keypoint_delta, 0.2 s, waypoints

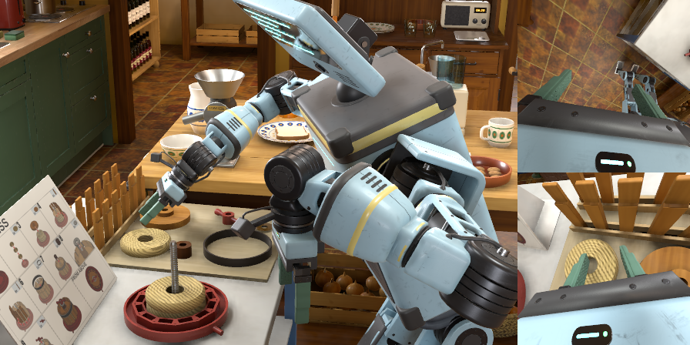R -302 863 1897, -70 69 -18, -19 6 98, 56. L 52 634 1088, 0 100 0, -17 0 98, 110. Base. Camera 944, 0 37 93, 100 0 0

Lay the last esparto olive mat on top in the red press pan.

R499524499501501500501501500 L500500500 B500500500
